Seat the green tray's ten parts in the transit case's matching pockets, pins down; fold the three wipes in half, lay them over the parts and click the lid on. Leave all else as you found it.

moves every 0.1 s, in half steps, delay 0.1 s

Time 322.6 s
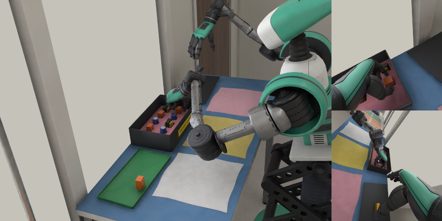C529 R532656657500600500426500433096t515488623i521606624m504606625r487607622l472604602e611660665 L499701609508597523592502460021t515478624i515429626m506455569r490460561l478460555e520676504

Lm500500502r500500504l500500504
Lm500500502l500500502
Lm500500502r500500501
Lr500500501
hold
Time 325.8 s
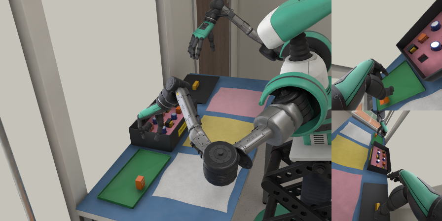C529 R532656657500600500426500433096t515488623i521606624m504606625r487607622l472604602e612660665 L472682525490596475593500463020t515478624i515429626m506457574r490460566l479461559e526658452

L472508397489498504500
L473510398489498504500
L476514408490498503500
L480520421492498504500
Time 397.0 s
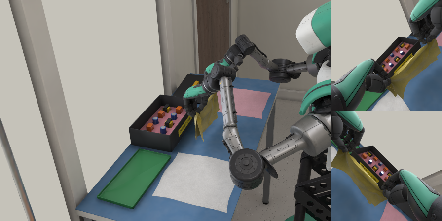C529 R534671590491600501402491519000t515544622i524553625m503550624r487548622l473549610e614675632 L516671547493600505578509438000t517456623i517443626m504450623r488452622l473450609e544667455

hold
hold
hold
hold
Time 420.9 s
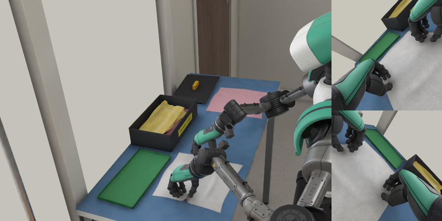C529 R519708525498600501401498515016t515532625i521565626m504562625r487562622l472563610e596690584 L502708481498600501580502440014t515468625i521439626m504438625r487438621l472436609e557657388

R500492500500500503500t500501500i500496499
Ri500496499
Rt500502500i500498499
hold
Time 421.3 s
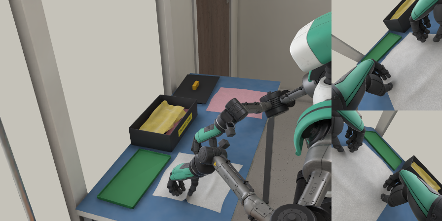C529 R519707525496600501401496515016t515531625i521562626m504561625r487562622l472563610e596690584 L501707482497600502580504440014t515468625i521439626m504438625r487438621l472436609e557656387

Rt500497500i500503500m500504500r500504500l501504500 Lt500504500i500496500m500496500r500496500l500496500
Rt500491500i500509500m500509500r500509500l501508500 Lt500510500i500490500m500491500r500490500l500491500
Rt500486500i500514500m500513500r501509500l500513500 Lt500514500i500485500m500487500r501490500l500488500
Rt500486500i500515500m500513500r500513500l500515499 Lt500514500i500486500m500486500r500486500l500486500
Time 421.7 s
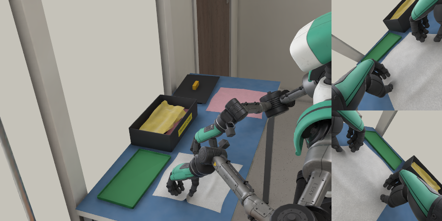C529 R519707525496600501401496515025t515527625i521567625m504567625r487568622l473569610e596690584 L501707482497600502580504440026t515474625i521433626m504432625r487432621l472430609e557656387

Ri500510500m500510500r500511500 Li500491500
hold
Rr500503500
hold
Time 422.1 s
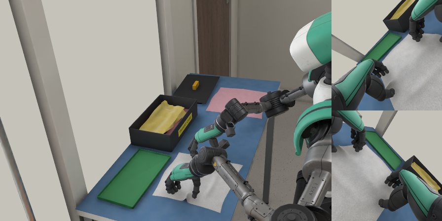C529 R519707525496600501401496515049t515515625i521579625m504579626r487580622l473582609e596690584 L501707482497600502580504440049t515485625i521421626m504421625r487420621l472418609e557656387

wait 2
L499500502
R502500501 L497500500
L494498501
R500500503 L494498501
L494500501
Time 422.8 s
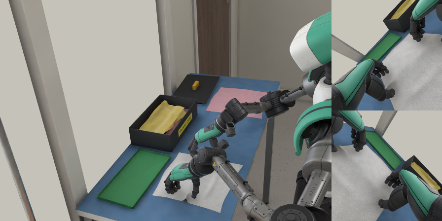C529 R519707525496600501401496515050t515515625i521579625m504579626r487580622l473582609e596690584 L501707482497600502580504440049t515485625i521421626m504421625r487420621l472418609e557657388

R500500503 L494500501
L493500502
R500498503 L493500502503502500500
R500498503 L494500501
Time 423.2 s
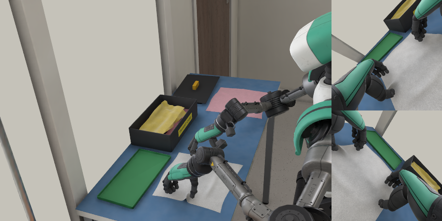C529 R519707526496600501401496515050t515515625i521579625m504579626r487580622l473582609e596690584 L499707482497600502580504440049t515485625i521421626m504421625r487420621l472418609e556658388

L493500499500500500500
R502500501
L497500500
hold
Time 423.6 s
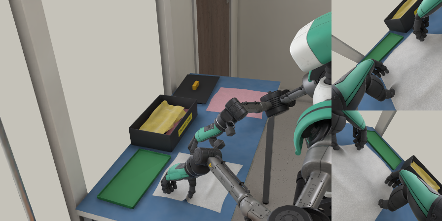C529 R519707526496600501401496515050t515515625i521579625m504579626r487580622l473582609e596690585 L498707482497600503580504440049t515485625i521421626m504421625r487420621l472418609e556659389

hold
L500498500
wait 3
R500500500 L500502500
R500502500499502502500 L500504500
R500504500 L500504500
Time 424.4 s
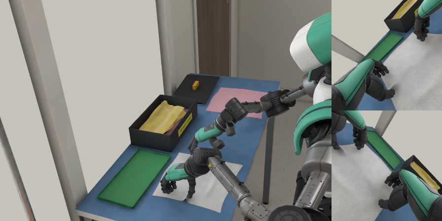C529 R519707526496600501401496515050t515515625i521579625m504579626r487580622l473582609e596690585 L498707482497600503580504440049t515485625i521421626m504421625r487420621l472418609e556659389

R500504500 L500504500499500502500
hold
hold
hold
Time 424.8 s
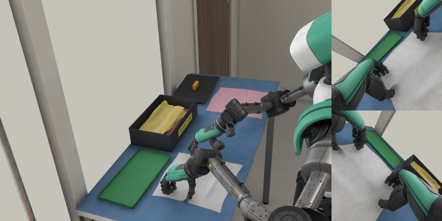C529 R519708526495600500401495516050t515515625i521579625m504579626r487580622l473582609e597690585 L498708482496600502580505440049t515485625i521421626m504421625r487420621l472418609e556659389

hold
R500500500 L501500498
R500502500 L500502500
L500504500
R500502500
R500502500 L500502500
L500504500
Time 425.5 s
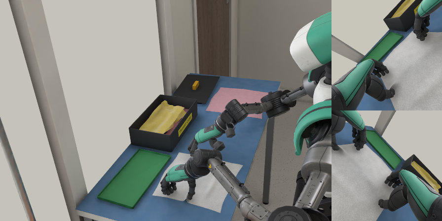C529 R519708526495600500401495516050t515515625i521579625m504579626r487580622l473582609e597690585 L498708482496600502580504440049t515485625i521421626m504421625r487420621l472418609e556659389

R500502500
Rt500499499
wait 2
R499500502 L500502500502500501500t500501500
R495500504502500501500 L497502500
R492500504502500504500 L496502502502500504500
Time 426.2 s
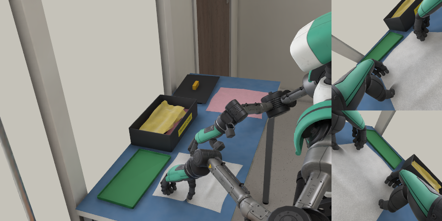C529 R519708527495600500401496516050t515514624i521579625m504579626r487580622l473582609e597690585 L498708482496600503580505440050t515486624i521421626m504421625r487420621l472418609e556659389

R490500503 L495502504502500504500
R490502503500500503500 L494502501t500499500
R489502504t500503501 L493502502
R489502504 L493502502t500497500
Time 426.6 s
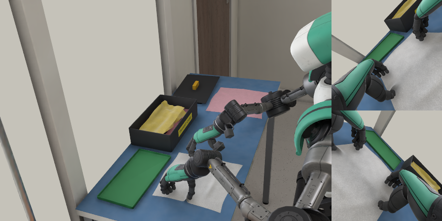C529 R517708527494600501401494516054t515510624i521579625m504579626r487580622l473582609e597690585 L497708482495600503580506440053t515488624i521421626m504421625r487420621l472418609e556659389

R488502506t499506501 L492502504t500496500
R488502506t499507500 L492502504
R489502504t499508500 L493502502t500495499
R491504505t499507499 L493502502t500495499
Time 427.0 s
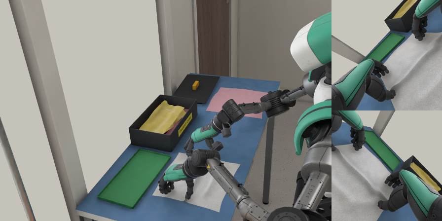C529 R515708528494600501402494516053t515512625i521579625m504579626r487580622l473582609e596690585 L496708483495600503580506440052t515488625i521421626m504421625r487420621l472418609e555661390

R491502505t500507499 L493502502t499495499
R491502505 L493502502
R489502504 L493500502t499497500
R489500504 L493500502
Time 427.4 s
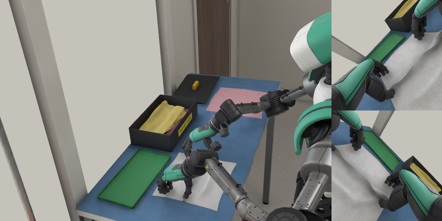C529 R514708529494600501401494516048t515517624i521579625m504579626r487580622l473582609e596689584 L494708483495600503580506440049t515485624i521421626m504421625r487420621l472418609e555661390

R489502504t500502500 L494502505
R492502504t500501500 L495502504t500501501
Rt500501500
Rt500501500
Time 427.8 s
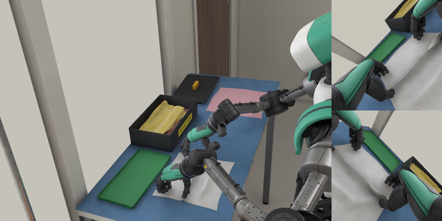C529 R512708529494600501401493516048t515516624i521579625m504579626r487580622l473582609e595689584 L493708484494600503580507440049t515485624i521421626m504421625r487420621l472418609e554663391

Rt499500500
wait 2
L500502500
Rt499500500 L504502498t501500500
hold
L505502496
Rt499500500 L507502498
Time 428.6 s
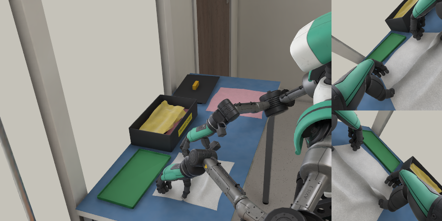C529 R512708530493600501402493516049t515515624i521579625m504579626r487580622l473582609e595689584 L494708484494600503580507440048t515484624i521421626m504421625r487420621l472418609e554662391

L507504498t500503500
L506502499
Lt501505500
Rt499499500
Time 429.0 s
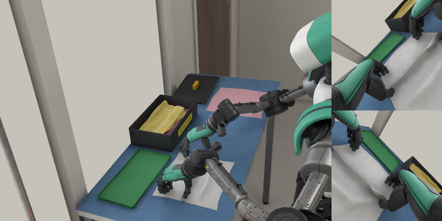C529 R512708530493600501402493516049t515515624i521579625m504579626r487580622l473582609e595689584 L495708483494600504580507440047t515483624i521421626m504421625r487420621l472418609e555661390

Lt501505500
Lt501505500
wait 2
R500500500t499505500i500495500m500495500r500495500l500493500 Lt500496501i500505500m500505500r500505500l500506500
Rt500505500
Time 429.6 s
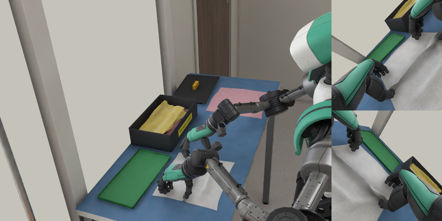C529 R512708530493600501402493516050t515515624i521579625m504579626r487580622l473582609e595689584 L495708483494600504580507440050t515486624i521421626m504421625r487420621l472418609e555661390

R503498500i500495500m500495500r500495500l500493500 L503498500t500495500i500506500m500505500r500505500l500506500
R504496498t500504500i500495500m500496500r500495500 L503496500t500495500i500504500m500504500r500504500l501503500
R504492498t500499500i500499500m500499500r500495500l500498500 L503494500500500500500t500495500
R505490496501498498500t500507499i500496499m500497499r500494500l500496500 L506490499t500496499i500503499m500501500r500507500l500506500
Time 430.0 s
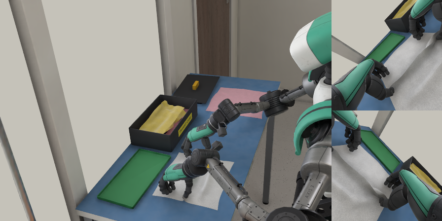C529 R512708529493600501402493516038t515520624i521573626m504573626r488573622l472574609e595689584 L495708483495600503580506440038t515480625i521428626m504427625r487427621l472425609e555661390

R505490496t500502500i500499500m500499500r500500499l500500501 L508490499498500499500t501490498i500507498m500503499r500507500l500507500
R506492495500498497500t500505500i500497500m500498500r500498500l500497500 L510492500500502497500t500499500i500499500m500501500r500499500l500499500
R509494495498498496500t501510498i500494499m500496499r500496500l500496500 L512494501498502496500i500498501l500496500
R511494493498498496500t500499500i500501500m501500500r500502500l500502500 L513494503i500496501r500496500
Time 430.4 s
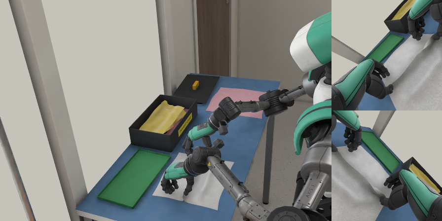C529 R513706529495600501401495515032t515524624i521570625m504571625r488570621l472571609e595688584 L497706483496600503579505439030t515475624i521431625m504429625r487431622l472429609e555660390

R512496491501498496500m500501500r500503500l500504500 L515496504497502498500
R513496490501496496500i500504501 L516496502497504498500
R512498491499496494500 L516498502498504496500
R509498495 L513498503
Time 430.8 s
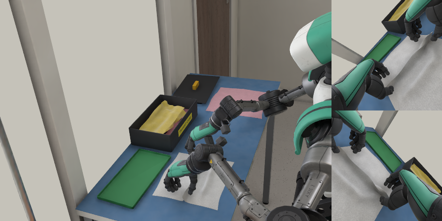C529 R516705527498600501401498513034t515523624i521571625m504571625r487571622l472574609e594688583 L500705484498600501578502438033t515477624i521429625m504429625r487428622l472426609e555660390

R508498496 L510498503
L506498502498500499500
hold
R500500500
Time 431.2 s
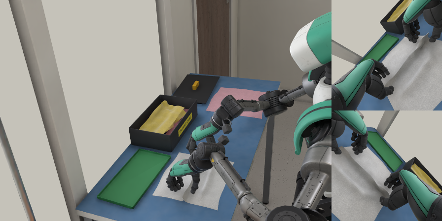C529 R517705526499600500401499512034t515522624i521571626m504571625r487571622l472574609e594688583 L502705484499600500578501437033t515477624i521429625m504429625r487428622l472426609e555660390

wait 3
R500500500
R500502500 L500502500
R500506500500498497500 L498506499
R499510502 L497510500
R497510500 L499510502500502500500
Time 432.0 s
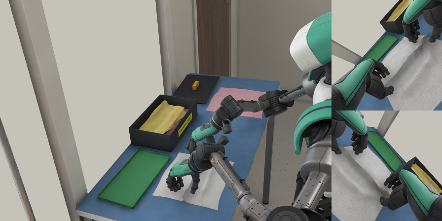C529 R517706526500600500401500512034t515522624i521571626m504571625r487571622l472574609e594688583 L502706484499600500578501437033t515477624i521429625m504429625r487428622l472426609e555660390

R497510500 L499508502
R498508499 L500506500
L500504500
R500502500
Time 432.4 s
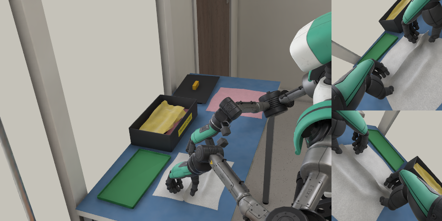C529 R517708526500600500401500511034t515522624i521571626m504571625r487571622l472574609e594689583 L502708484500600500577500437033t515477624i521429625m504429625r487428622l472426609e555661390

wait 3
L500500500
R502502501 L500502500
L500504500
R500504500 L500504500
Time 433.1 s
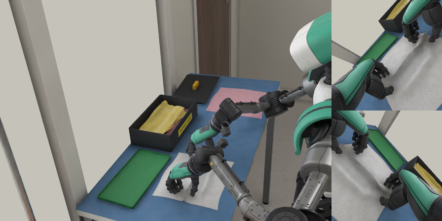C529 R517708526500600500401500511034t515522624i521571626m504571625r487571622l472574609e595689583 L502708484499600500577501437033t515477624i521429625m504429625r487428622l472426609e555661390

L500504500
R500504500
L500504500
Lt500501500
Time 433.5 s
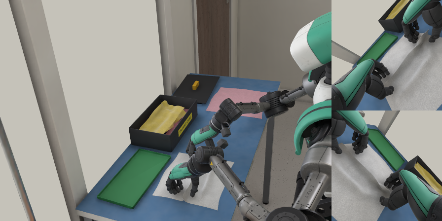C529 R517709526500600500401500511034t515522624i521571626m504571625r487571622l472574609e595689583 L502709484499600500577501437033t515477624i521429625m504429625r487428622l472426609e555661390

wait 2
L500504500
Rt500505500i500495500m500495500r500495500l500495500 Lt500496500i500505500m500505500r500505500l500505500
R500504500
Ri500494500r500495500l500495500 Lt500495500i500505500m500505500r500505500l500505500
Rt500504500i500493499m500495500r500495500l500495500 Lt500496500i500506500m500505500r500505500l500505500
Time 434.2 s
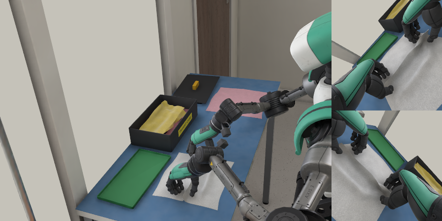C529 R516709526500600500401500512027t515526624i521570626m504567625r487567622l472570609e595689583 L501709484499600500577501437028t515476624i521431626m504433625r487433622l472430609e555661390

Rt500504500i500497499r500495500l500495500 Lt500495500i500506500m500505500r500505500l500505500
Rm500495500r500495500l500495500 Lt500494500i500507499m500505500r500505500l500505500
Rt500504500m500495500r500495500l501495500 L501504498t500495500i500503499m500505500r500505500l501505500
Rt500504500i500499500m500495500r500495500l501495500 Lt500495500m500505500r500505500l501505500
